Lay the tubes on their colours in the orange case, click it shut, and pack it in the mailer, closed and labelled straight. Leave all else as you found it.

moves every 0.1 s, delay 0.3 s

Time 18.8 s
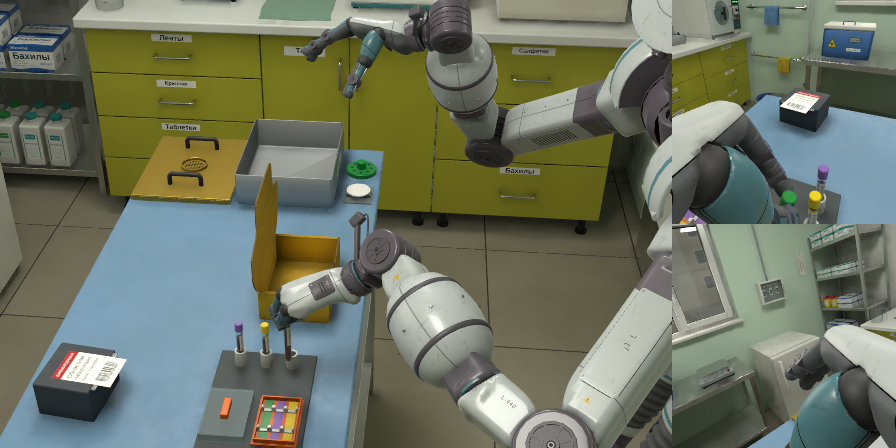C534 R498697687428563471447478582119t521486652i530630654m506630655e592761738 L477777590472590532588511546001t521458653i524428655m509446581e576753487

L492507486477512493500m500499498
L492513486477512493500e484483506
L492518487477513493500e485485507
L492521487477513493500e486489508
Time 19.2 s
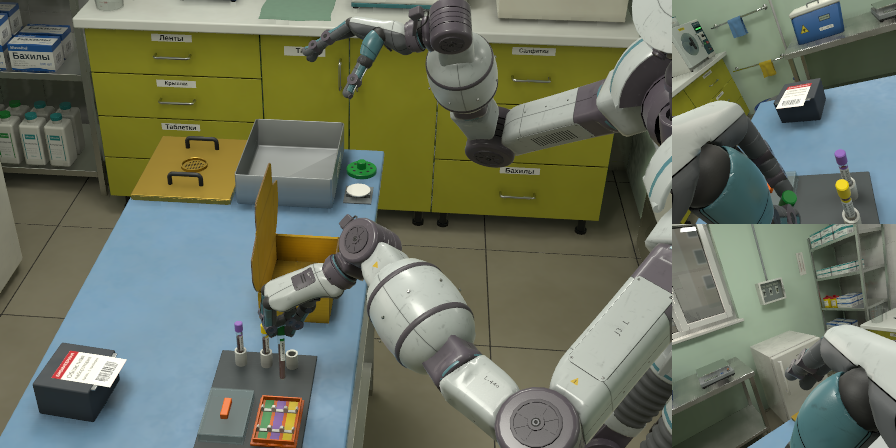C534 R498697687428563471447478582119t521486652i530630654m506630655e592761738 L474779583485599505596514525001t521458653i524428655m509444579e570744488

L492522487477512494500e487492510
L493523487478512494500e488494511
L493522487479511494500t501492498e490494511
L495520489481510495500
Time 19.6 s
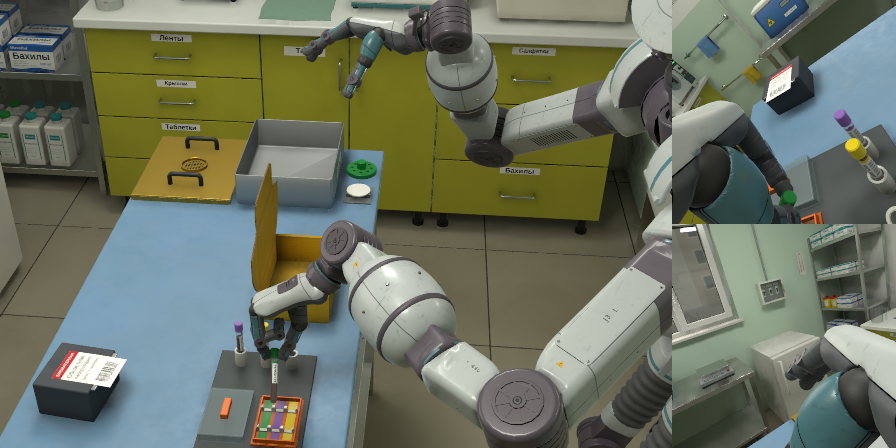C534 R498697687428563471447478582119t521486652i530630654m506630655e592761738 L472787577492597479599510506000t521454652i525432653m509444578e564740492

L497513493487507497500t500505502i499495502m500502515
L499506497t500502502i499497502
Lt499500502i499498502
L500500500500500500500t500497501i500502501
